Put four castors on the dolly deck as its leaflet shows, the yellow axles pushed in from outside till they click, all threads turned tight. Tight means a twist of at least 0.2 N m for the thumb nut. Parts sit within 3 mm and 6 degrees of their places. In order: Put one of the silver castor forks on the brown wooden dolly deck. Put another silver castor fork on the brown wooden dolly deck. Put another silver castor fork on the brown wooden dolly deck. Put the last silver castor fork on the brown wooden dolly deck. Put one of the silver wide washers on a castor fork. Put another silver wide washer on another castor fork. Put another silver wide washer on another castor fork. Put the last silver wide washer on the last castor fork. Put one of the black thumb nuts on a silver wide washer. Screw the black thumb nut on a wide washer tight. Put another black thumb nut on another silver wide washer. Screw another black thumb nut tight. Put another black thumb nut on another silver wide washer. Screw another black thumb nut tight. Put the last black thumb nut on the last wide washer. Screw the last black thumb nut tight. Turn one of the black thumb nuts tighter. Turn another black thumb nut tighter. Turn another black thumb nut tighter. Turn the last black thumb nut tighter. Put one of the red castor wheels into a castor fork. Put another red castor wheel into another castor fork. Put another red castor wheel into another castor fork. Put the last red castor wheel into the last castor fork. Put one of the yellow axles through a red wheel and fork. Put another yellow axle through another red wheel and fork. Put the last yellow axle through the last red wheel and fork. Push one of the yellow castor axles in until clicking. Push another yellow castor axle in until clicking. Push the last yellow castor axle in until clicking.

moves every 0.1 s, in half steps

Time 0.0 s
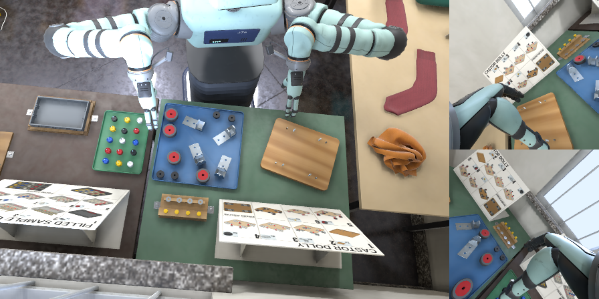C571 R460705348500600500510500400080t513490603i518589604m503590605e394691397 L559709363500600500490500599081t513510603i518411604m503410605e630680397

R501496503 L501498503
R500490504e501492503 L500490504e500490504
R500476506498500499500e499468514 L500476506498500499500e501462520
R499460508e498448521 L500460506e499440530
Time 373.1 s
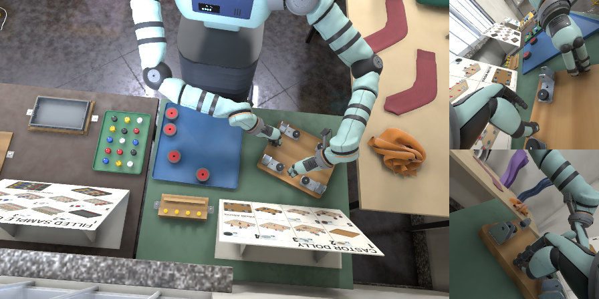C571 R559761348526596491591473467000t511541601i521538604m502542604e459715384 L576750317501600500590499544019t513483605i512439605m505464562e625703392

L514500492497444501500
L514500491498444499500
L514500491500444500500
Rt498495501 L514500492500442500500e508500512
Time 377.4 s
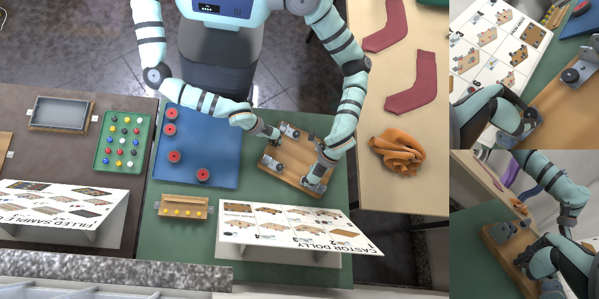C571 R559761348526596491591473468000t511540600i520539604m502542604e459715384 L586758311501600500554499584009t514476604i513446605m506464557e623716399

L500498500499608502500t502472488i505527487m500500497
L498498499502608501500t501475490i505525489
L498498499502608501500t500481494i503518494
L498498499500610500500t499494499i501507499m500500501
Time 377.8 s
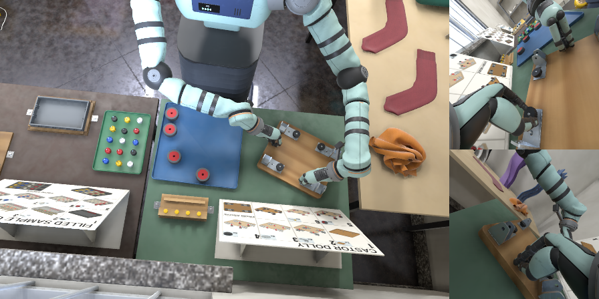C571 R559761348526596491591473468000t511540600i520538604m502541604e459715384 L586758311500600500599500517010t517476604i512444605m506464554e616712387

L498498499500594500500t498501500i501500500
L498498499501516498500t497502500i500500499
L500498500501434498500i500500499
L501498503501398498500t499502500i500499500e564536583
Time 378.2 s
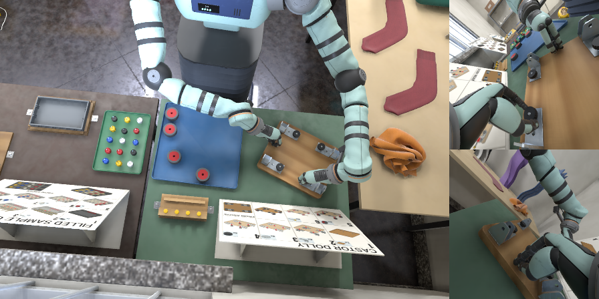C571 R559761348526596491591473468000t511540600i520538604m502541604e459715385 L586758311501600500597499523014t514479605i512442605m506464555e613710383

Rm500501502 L501498503500392500500t500505499i500496500m500500501
L500498500497390501500t499504500i500496500m500500504
L498498499497390501500t498502500i500496500m500500505e533508554
Ri501501500 L496498500497392501500i500499500m500500505
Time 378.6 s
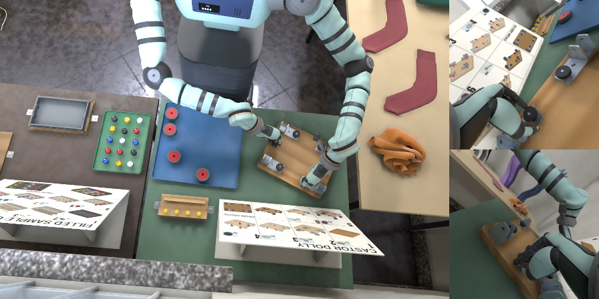C571 R559761348526596491591473467000t511540600i520539604m502542604e459715384 L586758311501600501549498587019t513483604i512438605m506464560e623714398

L496496499497398501500t499499500i500501500
L498496499495436502500i500502500
Rt497496501i501501501 L498496499496478500500
Lm500500501
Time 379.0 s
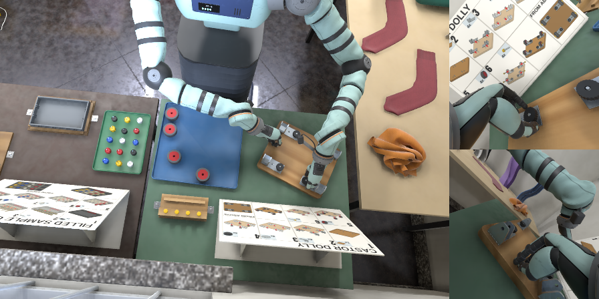C571 R559761348526596491590473467000t511539600i521539604m502541604e459715385 L586758311500600500512500599018t513482604i513439605m506464562e623717400

Lt500498500i500503500
L498498499t500496500i500505500
Lt500496500i500505500
Lt500496500i500505500
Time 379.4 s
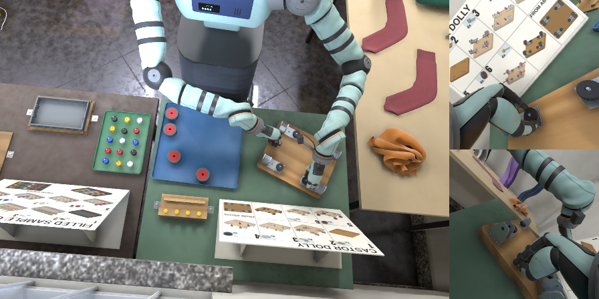C571 R559761348526596491591473467000t511539600i521538604m502541604e459715385 L586758311500600499512500599013t513479605i513444606m506464562e623717400

Lt500493498i501507498
Lt502477492i504522491m500500498
Ri500501500 Lt504464483i507534481m500500497
Rt498496501 Lt505461480i507536478
Lt505461479i507536478m500500497
Lt505461479m500500497
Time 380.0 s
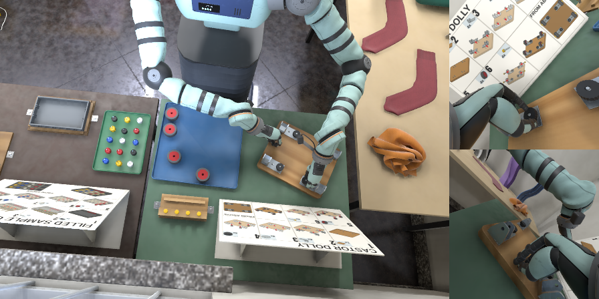C571 R559761348526596491591473467000t511539600i521539604m502541604e459715385 L586758311500600499512501599010t513477604i513446605m506464559e623717400

L498498499500506500500
L498498499502546501500t505463481i507535480m500500497e508488497
L500498500502588501500t505465483i507533482
L500498500500604500500t502467484i506532483m500500497
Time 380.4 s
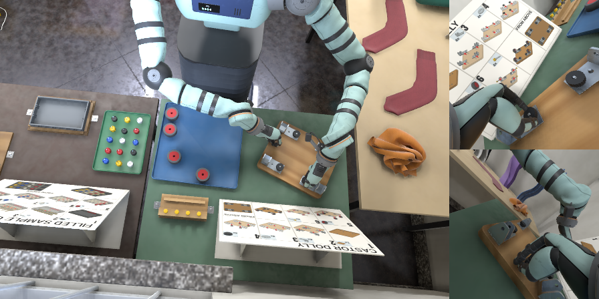C571 R559761348526596491591473467000t511539600i521539604m502541604e459715384 L586758311500600500545499589009t517476604i513446605m506464556e624714399

L497498501500608500500t499470486i506531485
L497498501500610500500t496472488i506529486m500499498
L496498500500610500500t497480493i504523491
L497498503500610500500t497493499i501508498m500500501
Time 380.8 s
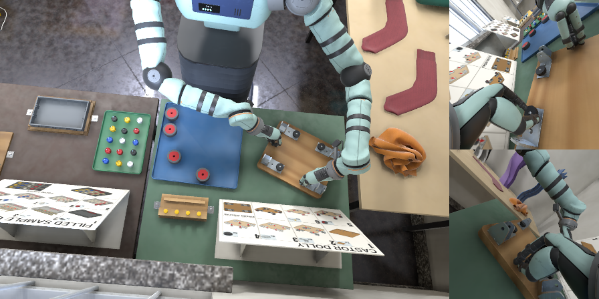C571 R559761348526596491591473467000t511539600i521539604m502541604e459715384 L586758311500600500596500527009t522475604i513445605m506463553e617711387

Ri499500500 L499498502500602500500t498501500i500499500
L500498500501564498500t496503500
Lt497503500i500499500
L500498500501504498500t498503500i500498500
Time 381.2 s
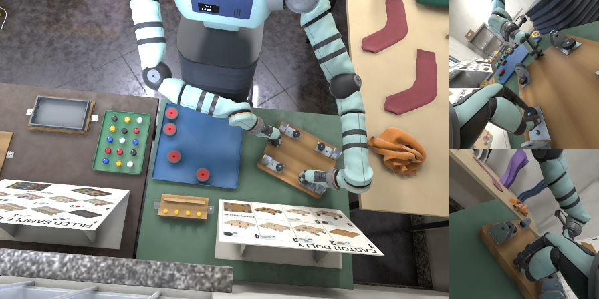C571 R559761348526596491591473468000t511538600i520540604m502542604e459715384 L586758311499600499598500479012t521477604i512443605m506463554e606706375

Rt498497501i500499500 Lt498504500i500497500
Li500497500
R496518500 L499494502t498503500i500499499m500500502
R493496502 L499476502t496502501i500500499m500500505
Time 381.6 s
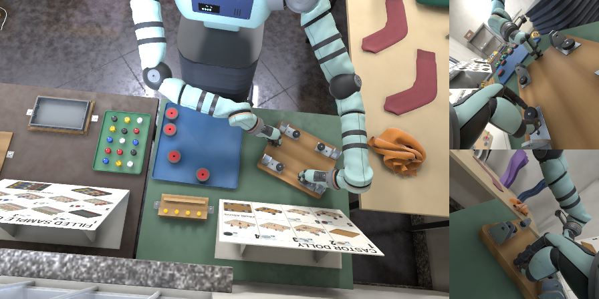C571 R559761348525596491591473467000t510538600i520539604m502542604e459715384 L586757311500600499598500479017t519481604i512440605m506463555e606706375

R489468500 L500458500t495501501i501500500m500500505
R478434502500502500500i499499499m500500501 L497448501t495500501i500500501m499500505
R461416506500508500500 L498448506
R441418509501512503500t499499501m500499500 L497466507m500500502
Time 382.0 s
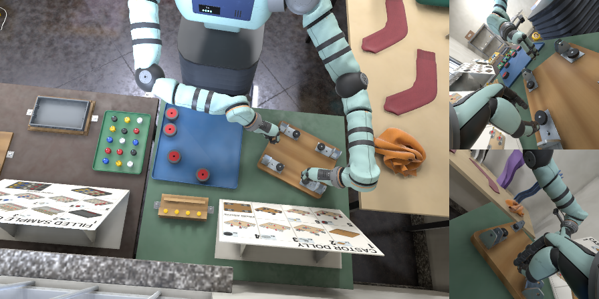C571 R554749348524597490590474465000t509537601i519538604m502543606e452711382 L586748311500600499598500479018t514482605i513440606m505464561e610702376

R424428507501514503500
R411444504501516503500
R402458504501516503500
R397468505503516503500m501499499 Lm500500501
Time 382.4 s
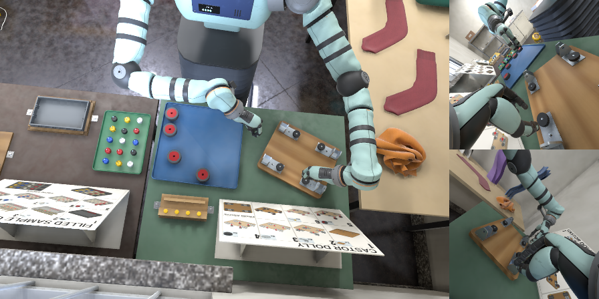C571 R535737349521597488585475454000t509537601i519538604m502543606e435707382 L586747311500600499598500479018t513482605i513440606m506464562e610702376

R395474506503516503500
R395478506501516503500m501498499 L499496504501500498500
R395478506501516503500
R395478506503516503500 L499498502500500500500
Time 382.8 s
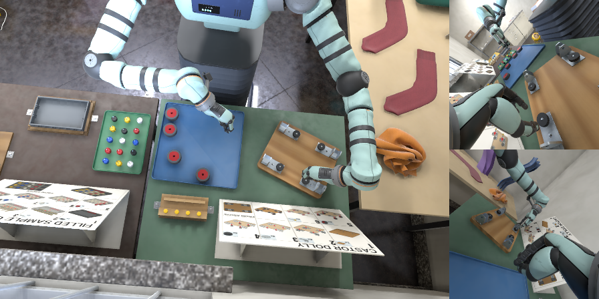C571 R512732349518597486579477443000t509537601i519538604m502542606e415704388 L586747311500600500598500479017t513482605i513440606m506464562e610702376

R393478505503516503500t499500501
R395478506503516503500
R395478506503516503500
R393478505501516503500
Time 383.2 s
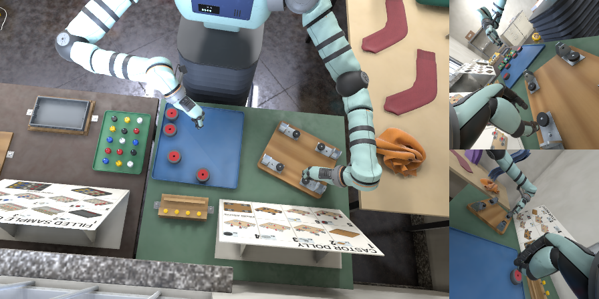C571 R489727350515598485572479434000t509537602i519538604m502543606e397696399 L586747311500600500598500479017t513482605i513440606m506464562e609702376

R395476506502516501500
R395476506504516501500i499499500
R395478504503516503500 L499496504
R395478504501518503500
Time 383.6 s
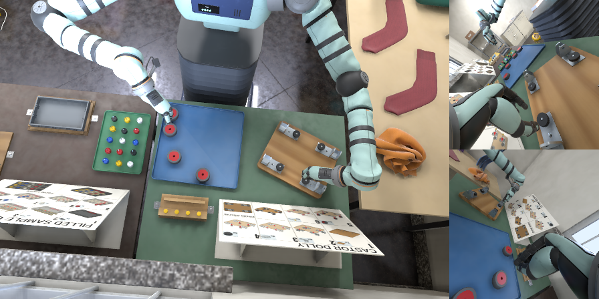C571 R466722351512598485563481425000t509537602i519539604m502543606e383685415 L586747311500600500598500479017t513482605i513440606m506464562e609702376

R395478506501518503500
R395478506504516501500
R395476504504516501500
R402478504501516503500m500499499 L499498502
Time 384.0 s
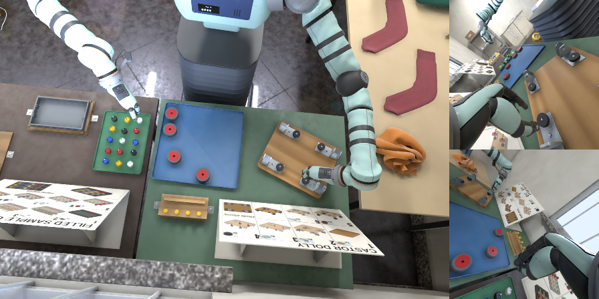C571 R442718352509598485553483417000t509537602i519539604m502543606e377671433 L586747311500600500598500479017t513482605i513440606m506464562e609702376

R408480505501514503500t500499499
R421482503502510501500
R439484502500506500500t500499500m500498499
R467492502499504502500
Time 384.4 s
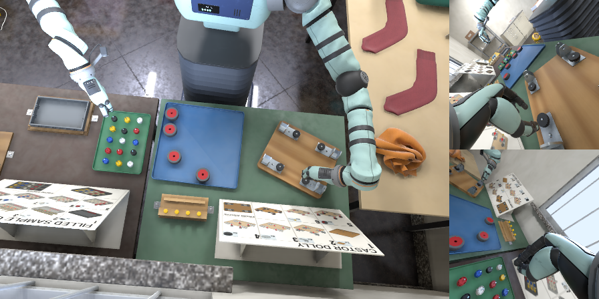C571 R425714353508599485547483413000t509537601i519538604m502543606e377661443 L586747311500600500598500479017t513482605i513440606m506464562e609702375

R488496502
hold
hold
hold
hold
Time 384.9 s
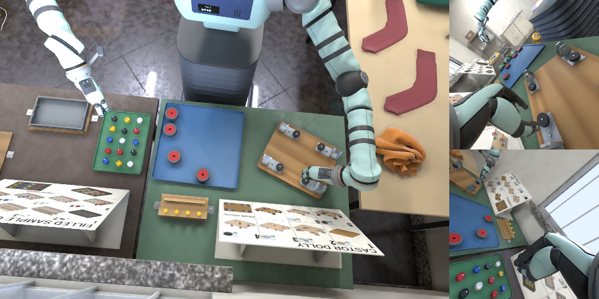C571 R423714353507599485546483413000t509537602i519538604m502543606e377660444 L586747311500600500598500479017t513482605i513440606m506464562e609702375

R503498503 L500496504
L500494504
R501498503m501498499
hold
hold
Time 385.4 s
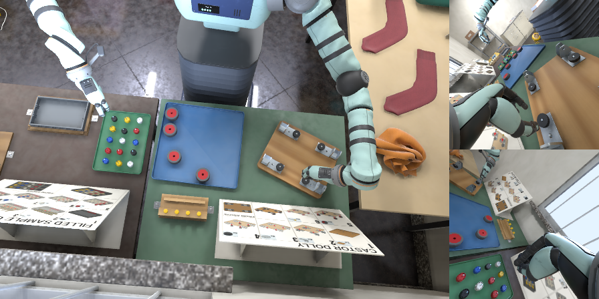C571 R423714353507599485546483413000t509536602i519538604m502543606e377660444 L586746311500600500598500479017t513482605i513440606m506464562e610702376

L476498508504492500500t499504500i500496500
R501498503t499500500 L448498512509484499500t499510500i500490500
L430498513512480498500t499514500i500486500
L417498515515476500500
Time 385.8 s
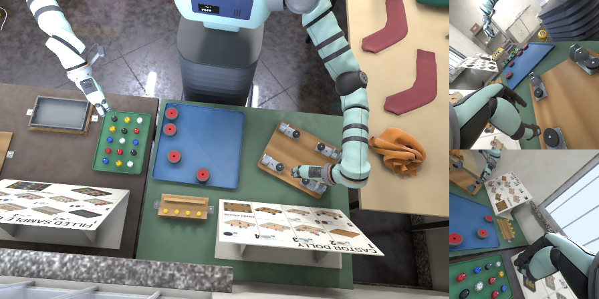C571 R424714353507599485546483413000t509536602i519538604m503543606e377660444 L576747313501600506599499489030t512490605i512431606m506464562e609704377

L407498517517472500500
L403498518516470502500
L403498518516470502500
L403498518518470503500
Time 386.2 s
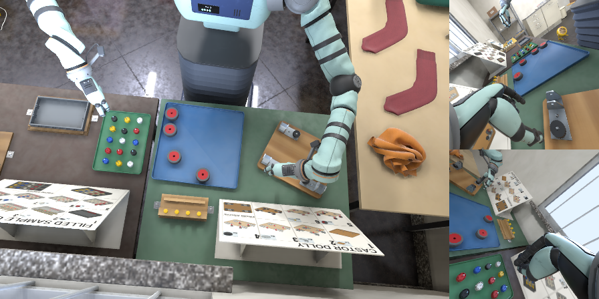C571 R423714353507599485546484413000t509536602i519538604m503543606e377660444 L555747317499598519599499511039t512496605i513426606m506464563e606707376

L401496517517470505500
L403498518517470507500
L402498520516470508500
L402498520516470508500e461524495
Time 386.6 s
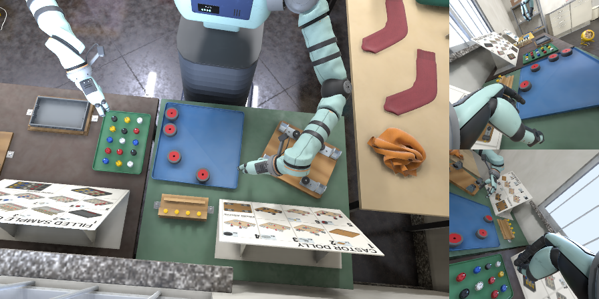C571 R423714353507599485546484413000t509536602i519538604m503543606e377660444 L532747321490595531594500533039t512496605i513425606m506464563e600711374

L405500518516470508500e459526495
L405500518514470508500e459522495
L405498518513470510500
L403498518513468511500
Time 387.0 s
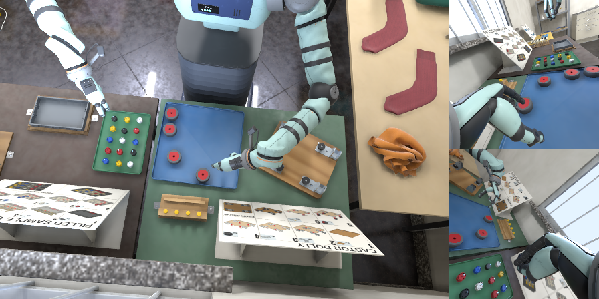C571 R423714353507599485546483413000t509536602i519538604m503543606e377660444 L510747326476589538584499554039t512496605i513425606m506464563e591715373

L404498520513468511500
L404498520512470513500
L407500519512470513500
L411504519510470513500
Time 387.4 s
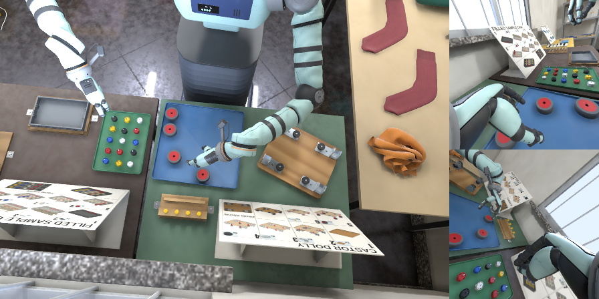C571 R423714353507599485546483413000t509536602i519538604m503543606e377660444 L488747330460582540569499572039t512496605i513425606m506464563e580720373

L422514517508474512500
L438522515506478511500
L458526509503486508500
L476526508
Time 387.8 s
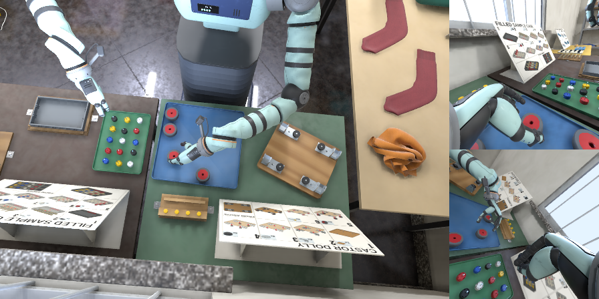C571 R423714353507599485546483413000t509536602i519538604m503543606e377660444 L473752332448577537558500582039t512496605i513425606m506464563e571725376

L490516505
hold
hold
hold
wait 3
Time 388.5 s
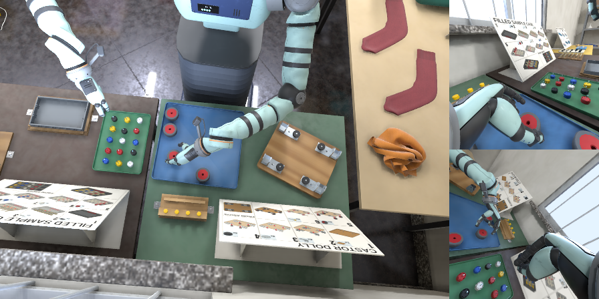C571 R423714353507599485546483413000t509536602i519538604m503543606e377660444 L471754333448577537557500582039t512496605i513425606m506464563e569726377

L504496500
hold
hold
hold
L502510501
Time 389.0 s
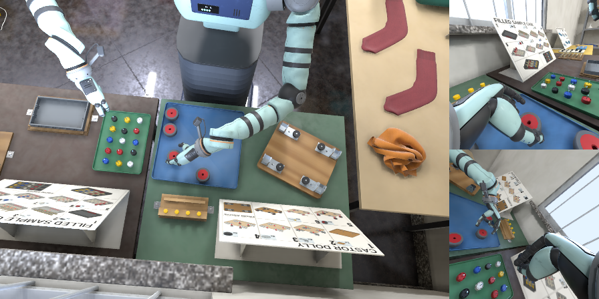C571 R423714353507599485546483413000t509536602i519538604m503543606e377660444 L471754333448577537557500582039t512496605i513425606m506464563e570726377

L503524499
L503528499
L503526499
L502518501
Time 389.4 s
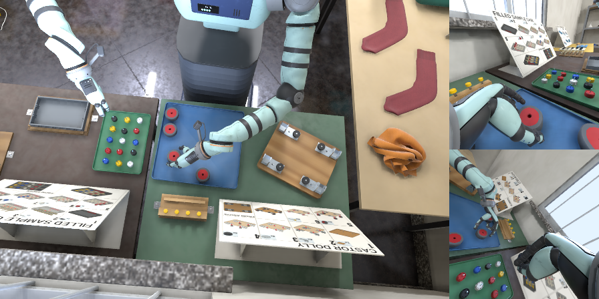C571 R423714353507599485546483413000t509536602i519538604m503543606e377660444 L472760332448577537557500582039t512496605i513425606m506464563e568727378

L502512501
hold
hold
Li500501500
Lt500494500i500506500
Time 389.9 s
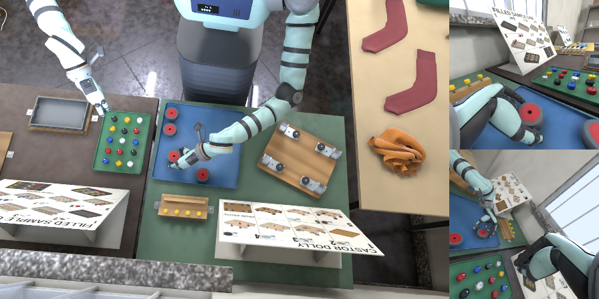C571 R423714353507599485546483413000t509536602i519538604m503543606e377660444 L472762332448577537557500582039t512496605i513426606m506464563e568728379

Lt501500500i501500500
Lt501495500i501504500m500500499
Lt500499500i500502500m499500500
Lt500498500
Lt500498500i500503500
L503498503t500497500i500503500
Lm501500500
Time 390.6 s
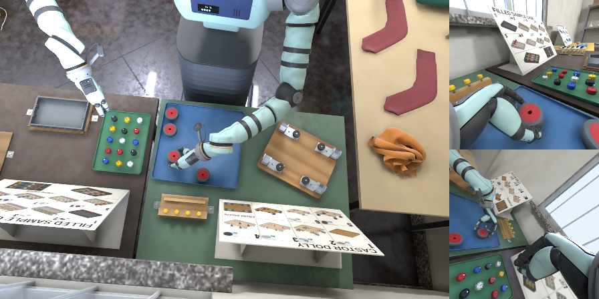C571 R423714353507599485546483413000t509536602i519538604m503543606e377660444 L472762332448577537557500582031t513491605i513431606m505464562e568728379

Lt500500499i500501500
Lt500495499i500506499m500500499
Lt501490499i501511498m500500497
Lt501487499i501513498
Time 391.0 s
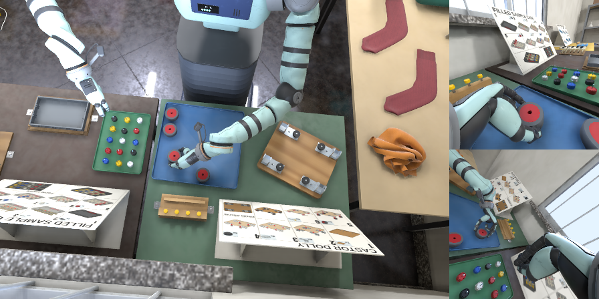C571 R423714353507599485546483413000t509536602i519538604m503543606e377660444 L472762332448577537557500582030t513491604i513433605m505464561e568728379

Lm500500497
Lt501484498i501514498m500500497
hold
Lt501485498i501513498m500500497
L502492501t500487499i501512499
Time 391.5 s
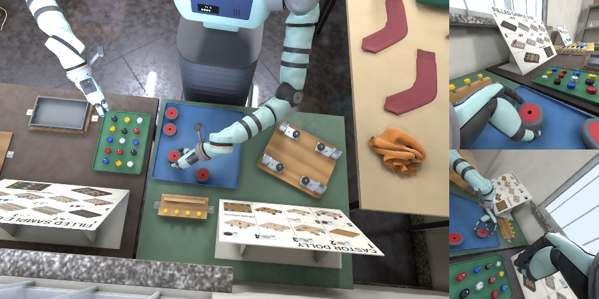C571 R423714353507599485546483413000t509536602i519538604m503543606e377660444 L472762332448577537557500582029t513490604i513434605m505464556e568728379

L504474501t500489499i501511499m500500497
Rt500499500 L511454500t500490499i501510499
L527438498495498491500
L543428495488498482500m500499499
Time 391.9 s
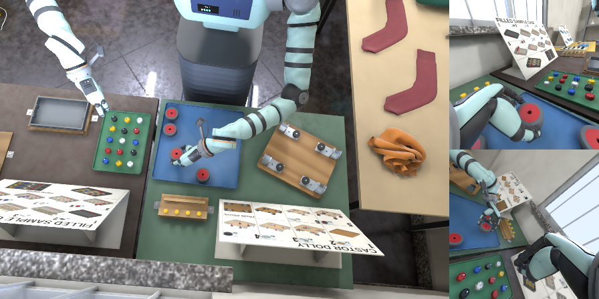C571 R423714353507599485546483413000t509536602i519538604m503542606e377660444 L476752331451580533556500583029t512490604i513433605m505464554e572725376

L559426491484498476500m500499499
L571428489483498472500
L582440487481500471500
L590458484479500470500e552462488
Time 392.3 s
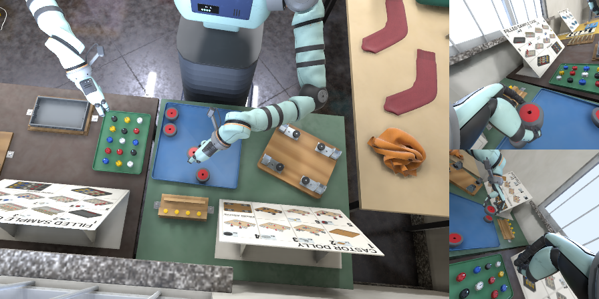C571 R423714353507599485546483413000t509536602i519538604m503542606e377660444 L492739328468593520555501583030t512490604i513433605m505463553e583715371

L597476482480498469500
L601488484482498469500
L601494484482498469500
Rt499500500 L602496482483498467500
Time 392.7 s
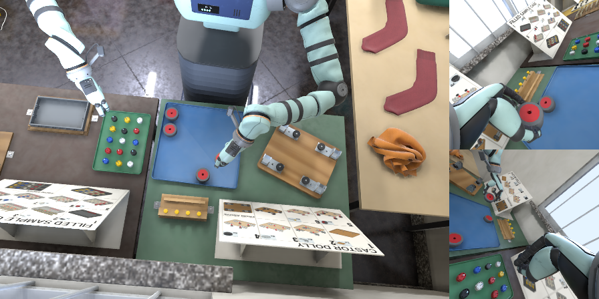C571 R423714353507599485546483413000t509536602i519538604m503542606e377660444 L515737323490599505553501584030t512490604i513433605m505463553e596709372

L600498481483498467500
L599498483483498467500
L601498484482498469500
L601498484482498469500
